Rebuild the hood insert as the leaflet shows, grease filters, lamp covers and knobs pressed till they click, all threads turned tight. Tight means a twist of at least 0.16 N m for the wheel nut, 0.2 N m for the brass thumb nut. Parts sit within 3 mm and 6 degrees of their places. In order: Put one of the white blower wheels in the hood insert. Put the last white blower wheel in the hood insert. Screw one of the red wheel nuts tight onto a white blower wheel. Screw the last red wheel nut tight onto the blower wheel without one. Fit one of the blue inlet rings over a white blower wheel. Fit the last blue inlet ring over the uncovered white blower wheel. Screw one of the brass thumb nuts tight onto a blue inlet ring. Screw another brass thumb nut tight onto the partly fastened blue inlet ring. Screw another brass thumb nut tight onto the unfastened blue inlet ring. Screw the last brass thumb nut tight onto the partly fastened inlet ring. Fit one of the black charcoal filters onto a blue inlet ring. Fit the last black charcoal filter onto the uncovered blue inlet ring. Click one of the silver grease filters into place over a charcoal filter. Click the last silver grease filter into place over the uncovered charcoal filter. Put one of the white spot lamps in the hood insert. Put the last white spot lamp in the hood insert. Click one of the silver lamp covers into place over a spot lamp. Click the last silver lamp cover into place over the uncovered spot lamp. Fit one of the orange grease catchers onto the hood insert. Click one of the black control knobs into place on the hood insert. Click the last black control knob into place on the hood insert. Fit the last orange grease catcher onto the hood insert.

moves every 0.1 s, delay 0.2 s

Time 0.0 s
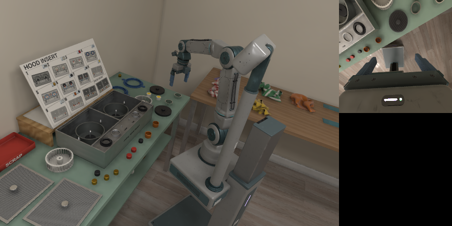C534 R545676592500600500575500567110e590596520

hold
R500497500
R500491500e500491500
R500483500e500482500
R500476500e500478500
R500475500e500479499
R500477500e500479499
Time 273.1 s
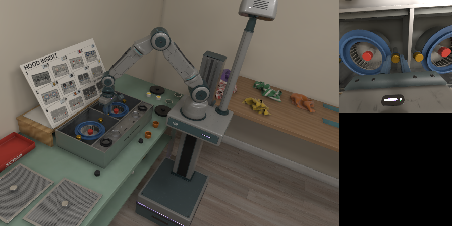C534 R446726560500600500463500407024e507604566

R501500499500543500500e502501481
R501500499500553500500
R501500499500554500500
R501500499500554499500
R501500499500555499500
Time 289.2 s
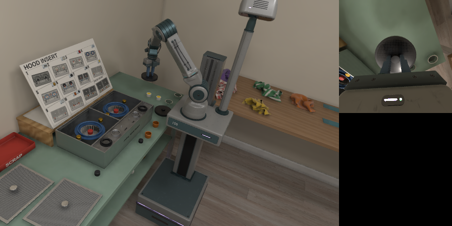C534 R501705664500600501580500560025e514599590

B525500502
B535500504
B544500505
B552501504
B558501504
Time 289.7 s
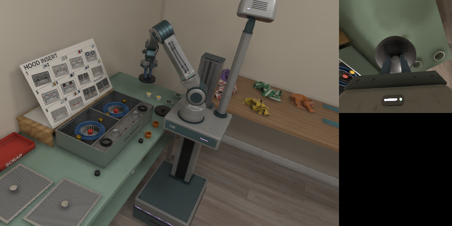C534 R495705651500600500580500559025e508599577

B563501502
B566500501
B568500501
B568501501
B567501502
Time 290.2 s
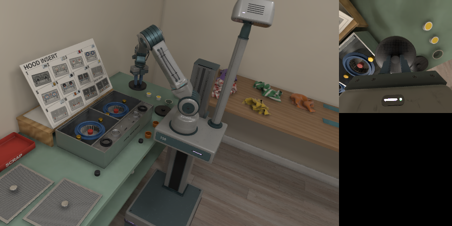C534 R480705619500600501580500560025e494599545

B564500500
B559500499
B552500500
B544500501
B536500500
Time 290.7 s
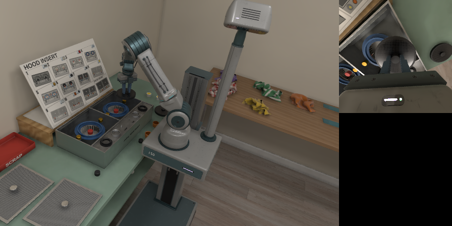C534 R468705591500600501580499560025e483599520

B526500500
B516500500
hold
hold
hold
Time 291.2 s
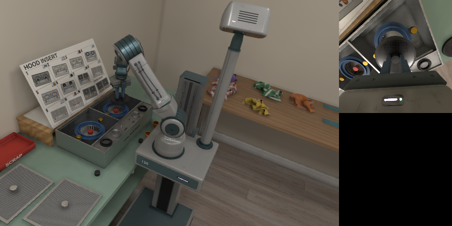C534 R461705577500600501579499561025e475599503

hold
hold
hold
R499500501
R494501503
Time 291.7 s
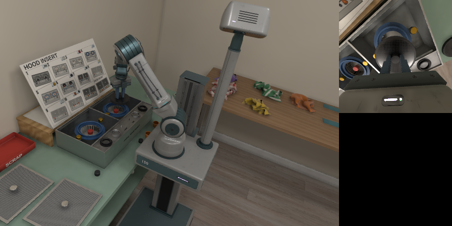C534 R462705577500600501580500561025e475599504

R489504506499499500500
R489515506499497500500
R492526505500496500500
R496527502500497500500
R499521500500498501500
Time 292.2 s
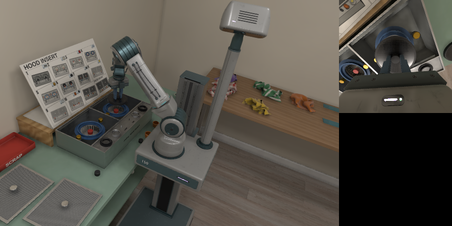C534 R458709580500600500578500563025e473602506

R500511499
hold
hold
hold
R500500500
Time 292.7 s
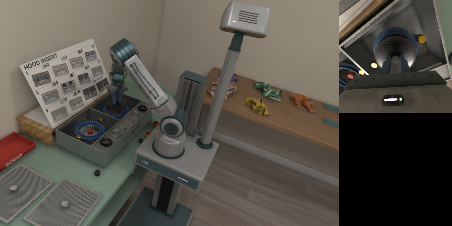C534 R457717580500600500576500565025e470606510

R499502500
R499504500
R499505500
R500505500
R500505500
R500505500
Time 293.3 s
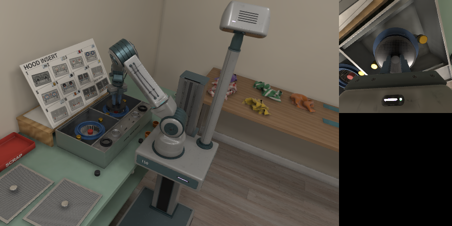C534 R456719580500600500576501565025e469607511

R500505500
R500505500
R501505500
R501505500
R500505500
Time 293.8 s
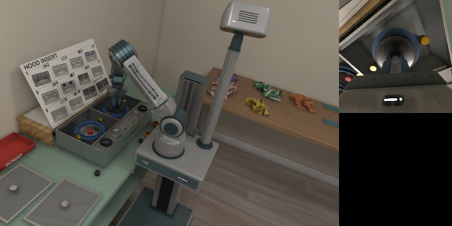C534 R456722580500600500576500565025e468609512

R500505500
R500505500
R500505500
R500503499
R500500500
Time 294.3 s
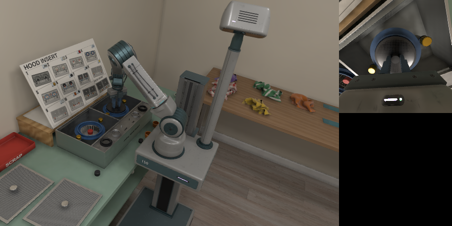C534 R457724580500600500576500565025e467610513

hold
hold
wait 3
R500500500500500500514
R500500499
hold
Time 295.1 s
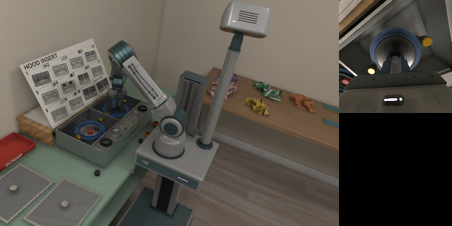C534 R457724580500600500576500565025e467610513

hold
hold
R501495500
R502486501500500499500
R510480505
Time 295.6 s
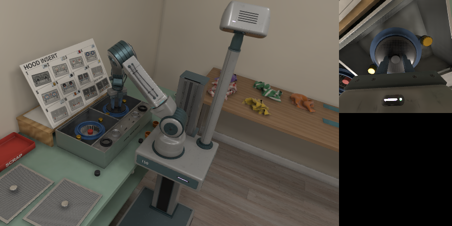C534 R457724580500600500576500565039e468610512

R522480512500500500507
R538483519
R550487525
R557492529
R559495530
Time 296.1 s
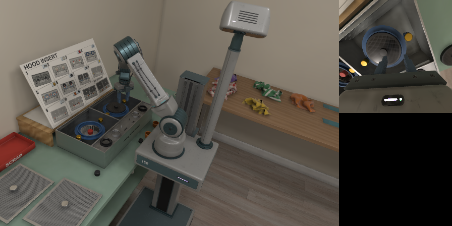C534 R472715587500600500576500565046e475604517

R560498530
R560499529500501500500
R560502529e518508533
R559505530
R558511529
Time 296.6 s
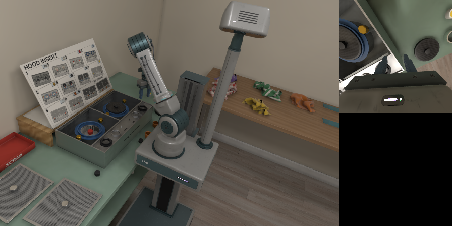C534 R504714603500600499577501564046e487604534

R557517528
R548526523
R534534516
R519533509501501499500
R508526504
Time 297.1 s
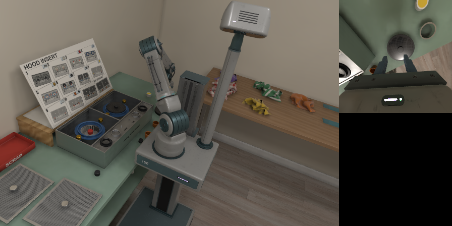C534 R530725616500600499577501564046e498614554

R501516501
hold
hold
hold
hold
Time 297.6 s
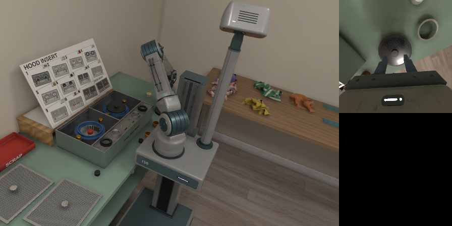C534 R533733617501600499577500564046e499619558

R500508499500500501500
R499516499
R499519499500500501500
R499518500
R500515500
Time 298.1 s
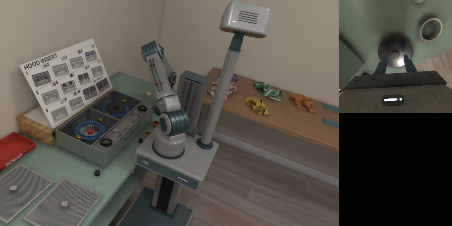C534 R532738617500600499577501564046e500621560

R500511500
R500506499
hold
R500500500
R500500500500500500460
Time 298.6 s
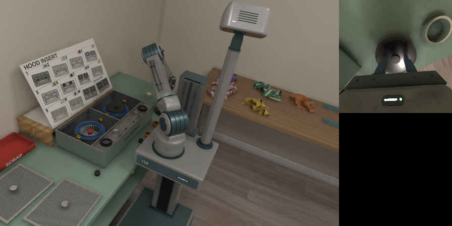C534 R532743617500600500577501564046e500624562

R500500500500500500460
R500500500500500500460
hold
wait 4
R500491500
R500480500501500499500
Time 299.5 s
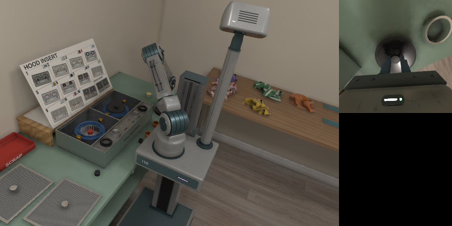C534 R532743617499600500577501564025e500624562

R500465500e495481485
R500454500e496477481
R500448499e498475478
R498449497
R490457490
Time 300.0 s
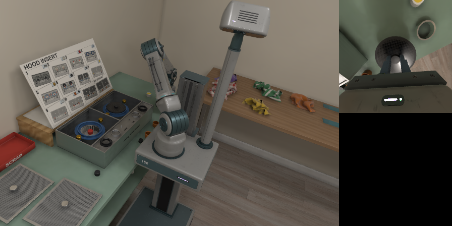C534 R532727617500600501577499564025e499616556

R481468482500499500500
R469481472500497500500
R460490463499496500500
R455496458499495500500
R454498456500494500500
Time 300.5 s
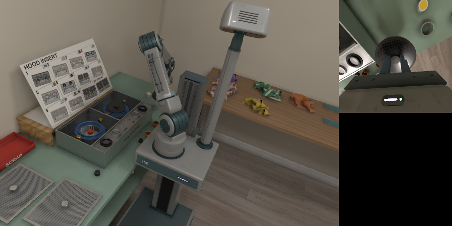C534 R519709605500600501575500566025e495601536

R453499456500493500500e487485459
R453500456499492500500
R453501456499491500500
R454500456500490500500
R453499455500490500500
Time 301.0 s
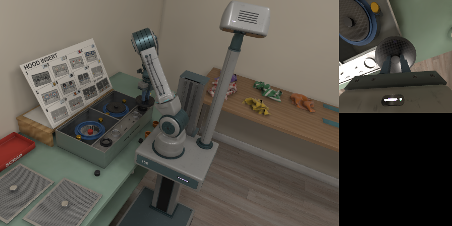C534 R494709582500600501565500576025e489593515

R453500455499491500500
R453500456499491500500
R453500456500490500500
R453501455500490500500e494501471
R453502456499491500500e491503472
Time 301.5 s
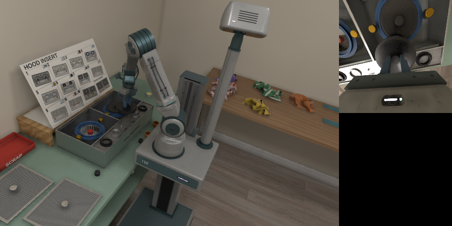C534 R469709558500600501550499586025e488589497

R453503456499492500500
R453503456500493501500
R455505456500493501500
R457507459500494500500
R464510466499496500500
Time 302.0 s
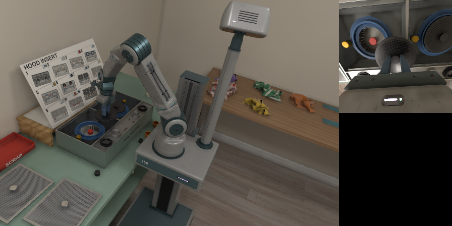C534 R444711534500600501537499593025e483592483

R473512474
R486513486500499501500
R494513495
R499509500
hold
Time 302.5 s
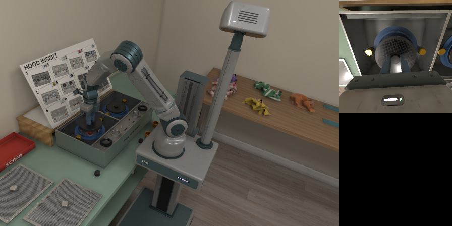C534 R432717523500600501533499594025e476597477

hold
hold
hold
R499500501
R498501502499500499500
R499503501
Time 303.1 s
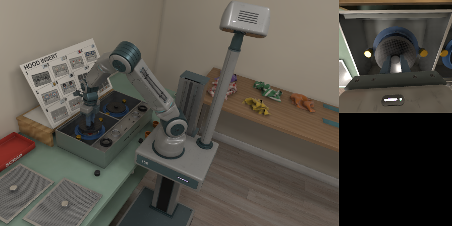C534 R432718523500600501533500594025e476598477

R500505501
R500505500
R500505500
R500505500
R500505500
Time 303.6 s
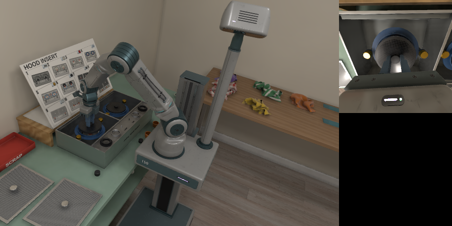C534 R431720523501600500533500594025e474599478

R500505500
R500505500
R500505500
R500505500
R500505500
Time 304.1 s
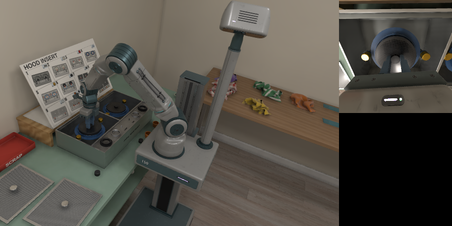C534 R431723523501600500533500595025e472601479

R500505500
hold
R500500500
hold
hold
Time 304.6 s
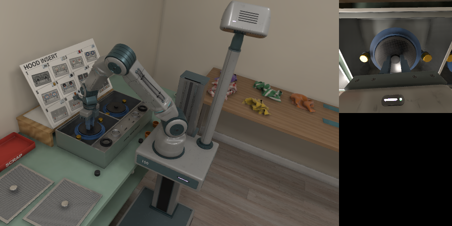C534 R431724523501600500533500594025e471601479

hold
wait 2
R500500500500500500514
R501500499
hold
R500500500
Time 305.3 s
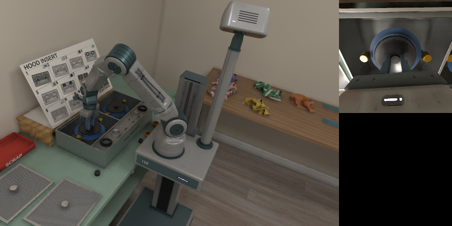C534 R431725523500600499533500594039e471601479

hold
R500494500
R499486498501500501500
R494482489501498501500
R488482477500495500507
R479485463500491500500
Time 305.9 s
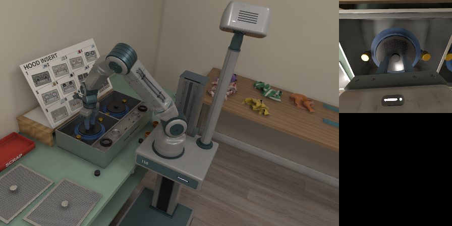C534 R431721522500600500533500595039e475599477

R472489452500486500500
R469492445500481500500
R468495443500477500500
R467497442500474500500
R467498442500472500500
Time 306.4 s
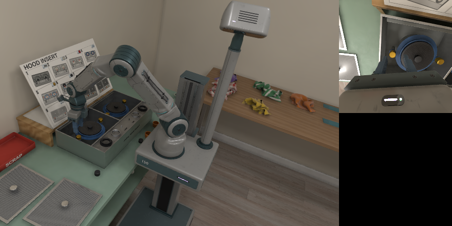C534 R417714499500600500508500600046e477599466

R468499443500470500500e491515481
R468500443500469500500e489517481
R468501442499469500500e487520483
R467503443499469500500
R467505444500471501500
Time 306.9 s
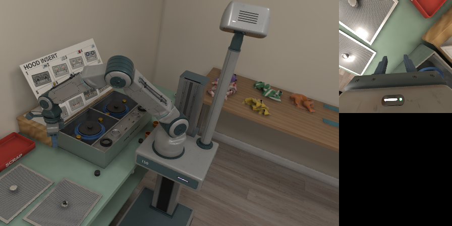C534 R401713471500600501460499592046e473606458

R468507443500473501500
R469513444499475500500
R469519446499478500500
R474526456500483501500
R481531467500487501500
